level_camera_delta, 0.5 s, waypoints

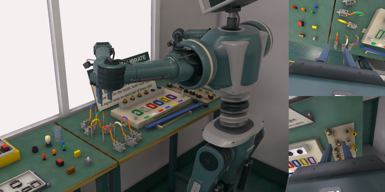R 190 739 1964, 0 100 0, 70 0 71, 31. L -163 636 1351, -1 100 -1, 69 1 72, 42. Base. Camera 849, 0 42 91, 100 0 0

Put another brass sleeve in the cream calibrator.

R545532554500500500500 L500500500
